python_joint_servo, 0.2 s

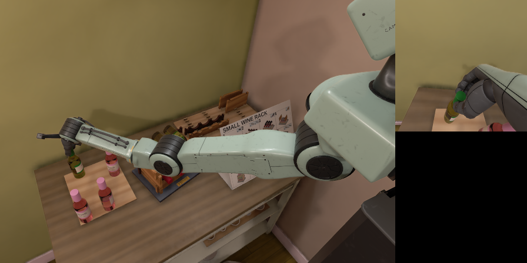R joints -46 57 35 -27 -61 73, 711 562 184, 8 30 -95, 97 -25 0, 19, tips 20 36 149, 31 74 150, 8 74 150, -13 48 77. Torso joints 753. Base. Camera -141 429 1012, 63 -34 -70, -42 -91 6
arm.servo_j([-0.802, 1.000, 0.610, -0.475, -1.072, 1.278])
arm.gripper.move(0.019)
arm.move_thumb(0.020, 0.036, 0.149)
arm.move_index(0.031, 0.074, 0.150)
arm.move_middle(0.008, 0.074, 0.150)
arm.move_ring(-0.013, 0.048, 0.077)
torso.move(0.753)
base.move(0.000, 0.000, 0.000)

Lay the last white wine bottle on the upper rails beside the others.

arm.servo_j([-0.802, 0.992, 0.661, -0.465, -1.107, 1.258])
arm.gripper.move(0.004)
arm.move_thumb(0.022, 0.059, 0.141)
arm.move_index(0.029, 0.063, 0.147)
arm.move_middle(0.007, 0.065, 0.145)
arm.move_ring(-0.013, 0.048, 0.074)
